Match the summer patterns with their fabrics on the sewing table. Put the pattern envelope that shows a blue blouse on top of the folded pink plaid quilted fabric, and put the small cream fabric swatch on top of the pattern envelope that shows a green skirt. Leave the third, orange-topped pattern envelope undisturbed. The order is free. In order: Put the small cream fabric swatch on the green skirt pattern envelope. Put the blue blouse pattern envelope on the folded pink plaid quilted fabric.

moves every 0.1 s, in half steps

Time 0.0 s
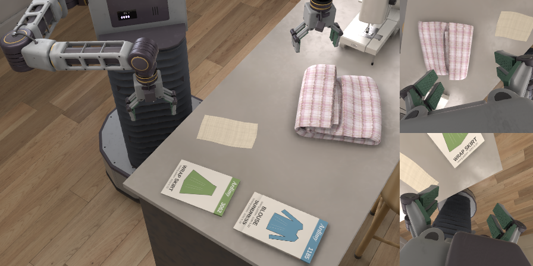C549 R456787524500600501401500484112e359741552 L584762568500600501401500484112e585728666

R498498501 L497496503
R497502503 L497502503
R497514503e504520499 L497514503e499510496
R498530501e504536499 L499530503e499528496
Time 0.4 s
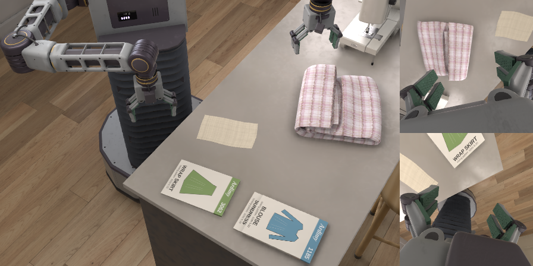C549 R456790524500600501401500484112e359742552 L584765568500600501401500484112e585730666

R498546501e504546499 L499544503e499538498
R498544501e504544499 L499544503e499538498
R497540503e504542499 L497538503e499534498
R497534503e504538499 L498532505e499530498
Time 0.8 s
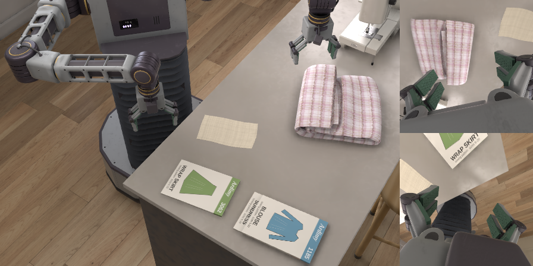C549 R456800524500600501401500484112e359752552 L584775568500600501401500484112e585740666

R498528501e504532500 L497528503e497524499
R498530501e504536500 L497532503e497526497
R499530503e506540500 L497530503e497528497
R499516503e508526499 L499514503
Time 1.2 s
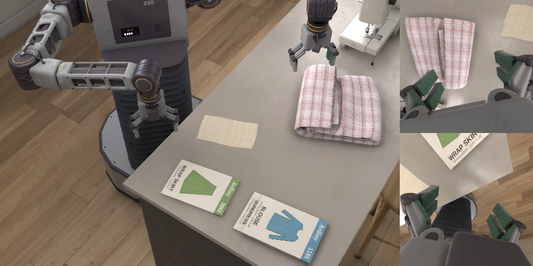C549 R456807524500600501401500484112e359760552 L584782568500600501401500484112e585748666

Re502512499
hold
hold
hold
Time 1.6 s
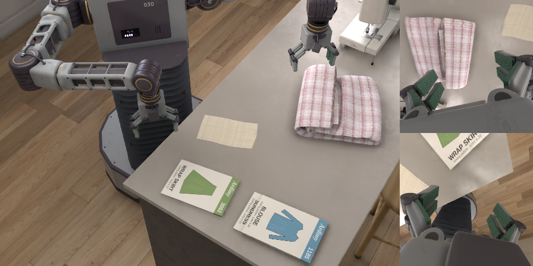C549 R456807524500600501401500484112e359761552 L584782568500600501401500484112e584748666

R496498501499502498460 L495502504500500500460
R487496500497508493460 L482514509500504500460
R475496503494516485460 L467530515500508500460
R467496504492524479460 L455542517500510500460
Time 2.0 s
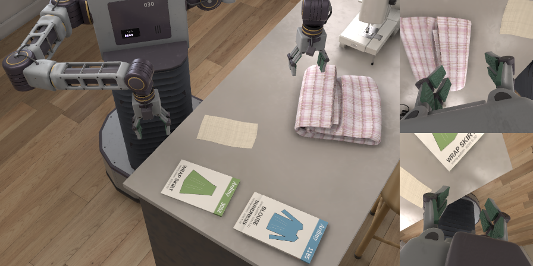C549 R453807524508600498401508493069e354762553 L580787570500600501401500488074e586754666

R465494503493528475460 L449548517500510500460
R460494500492532473460 L443554519500512500461e504596492
R454494502491536469460 L436564522500514500500e498596494
R449494502487538466478 L432568517500516500500e496554506
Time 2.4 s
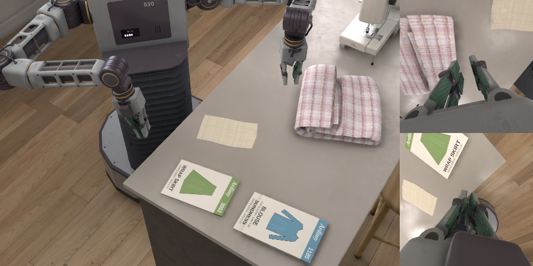C549 R444806524527595486406529517004e335765559 L567800573500600500400500497025e586776665

R448492503487540464500 L429562505500516500500e500488506
R450492504490538467500 L437550492500516500500
R460496502493530475500 L452536486500512500500
R472494500492522479500 L465522481500508500500e500388489
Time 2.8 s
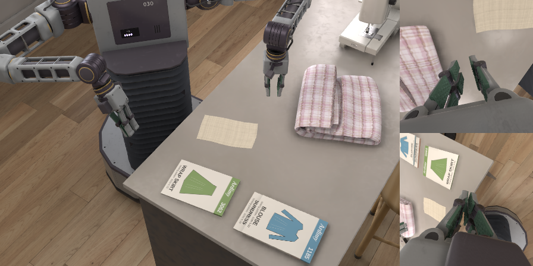C549 R434805524541586470422551537004e316769571 L554811571501600501400501508025e587767666

R475496501493520481500 L469520480501508502500e494394479
R471494502496520482500 L467520474499508503500
R471494502496520482500 L468516465498508501500
R473494502494520483500 L466512461498510501500
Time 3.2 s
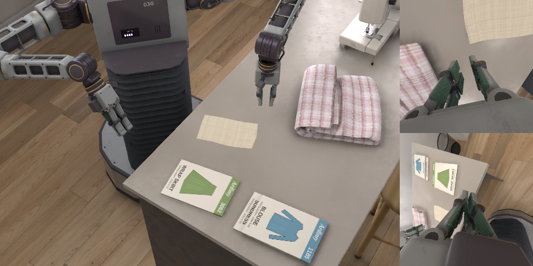C549 R429804524547578459436562545004e308771579 L548816564501600501401501514025e584746658

R473494502494520483500 L464512456498510501500
R477496500494518485500 L463516446498510501500
R479496501495514487500 L458518434496512501500
R485496501496510491500 L456522433496512501500
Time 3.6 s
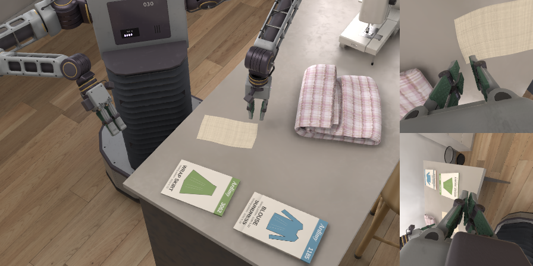C549 R424803524549571450449570550004e301772586 L539821552500600501403500523025e578733642

L457528437498512501500
L469536452498508501500
R499498503 L487540477
L498528494496500501500
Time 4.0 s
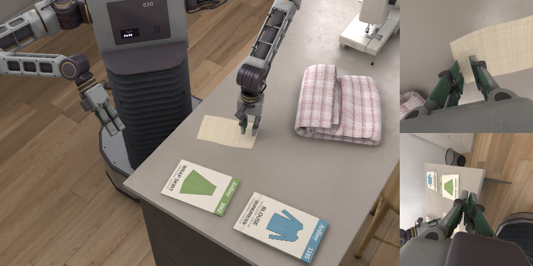C549 R423803524549571449450571551004e301772587 L533830544500600501404500528025e572730627

L502510499
hold
hold
hold
hold
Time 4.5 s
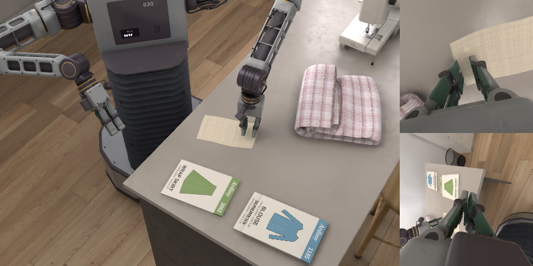C549 R423803524549571449450571550004e300772588 L533831544500600500404500528025e572731627

L501494502
R501496502
L499494503
R499496503 L499496503
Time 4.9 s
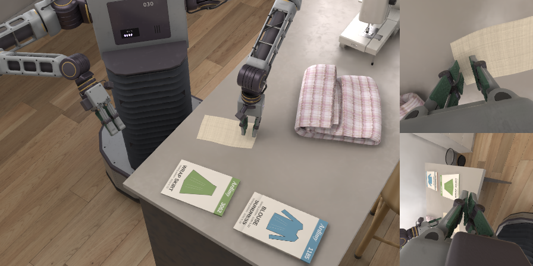C549 R423803524549571449450571550004e301772587 L534830544500600500404500528025e572731628

hold
hold
L501500502
L503504501
L504506500
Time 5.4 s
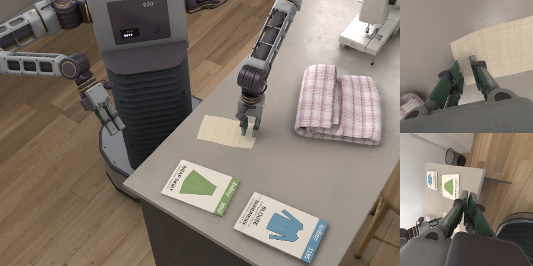C549 R423803524549571449450571550004e300772587 L534830544500600500404500528025e572731627

L504506499
L502506499
L501506502
L499506503
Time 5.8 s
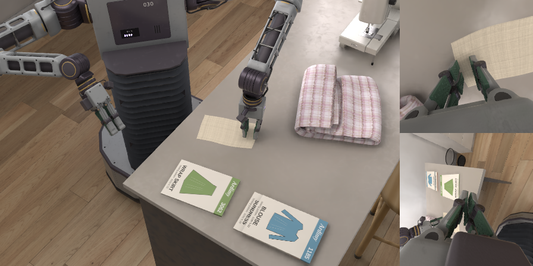C549 R423803524549571449450571550004e300772588 L535833543500600500404500528025e572731627

L499508503
L501508502
L501506502
L498506501
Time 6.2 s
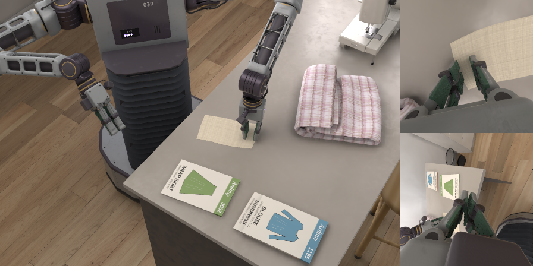C549 R423803524549571449450571550004e300772588 L535835543500600500404500528025e572732626

L499496503
hold
L501498502
hold
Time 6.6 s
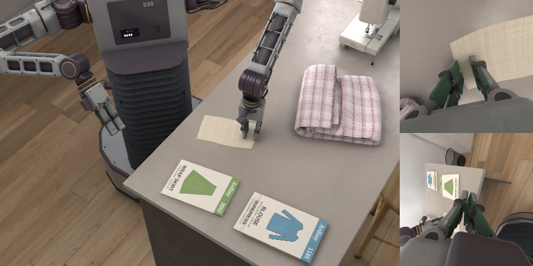C549 R423803524549571449450571550004e300772588 L535835543500600500404500528025e572732626

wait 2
L498498501
hold
L501500502500500500490
L501500502500500500490
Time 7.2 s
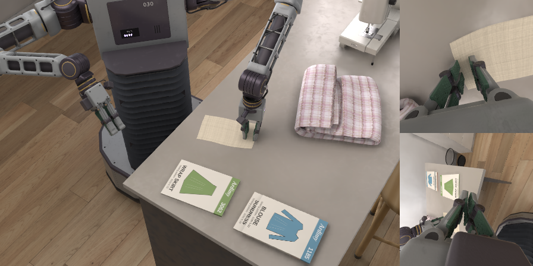C549 R423803524549571449450571550004e300772587 L535835543500600500404500528017e572732626

L499500503500500500490
L499498503500500500493
L499498503500500500493
L500498500500500500495
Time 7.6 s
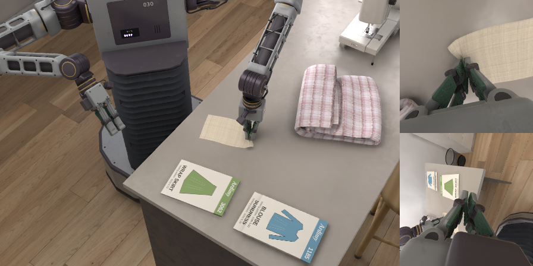C549 R423803524549571449450571550004e300772587 L534835544500600500404500528005e572732626

hold
hold
hold
hold
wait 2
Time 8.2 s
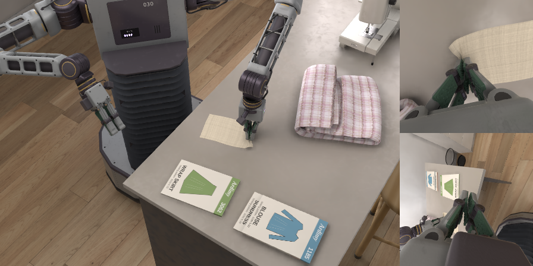C549 R423803524549571449450571550004e300772588 L534835543500600500404500528002e572732625

L494478507
L488454513
L483432517
L480420520
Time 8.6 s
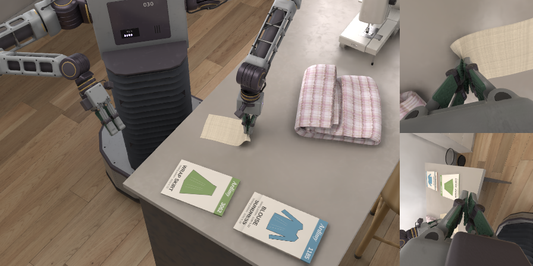C549 R423803524549571449450571550004e300772588 L532827545500600500404500528002e573730630

L483414528
L492414535
L502416544
L511420553
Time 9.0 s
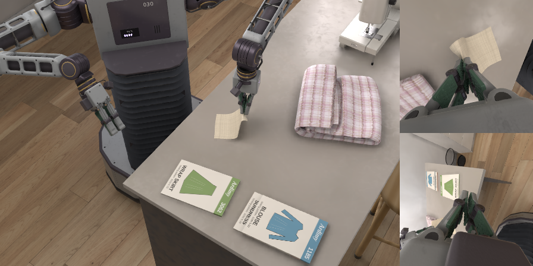C549 R423803524549571449450571550004e300772588 L530808552500600499404500528002e575727641

L521426562
L530430568502500499500
L532430569
L532432569
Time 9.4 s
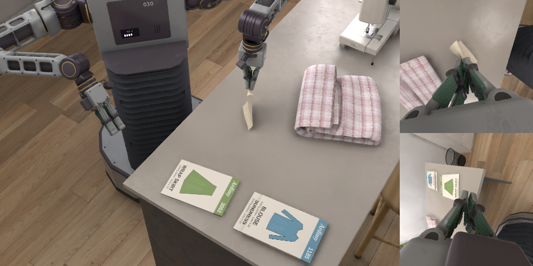C549 R423803524549571449450571550004e300772588 L536793566499600499404500528002e581736658

L531436565
L527442560
L520454548
L515468533
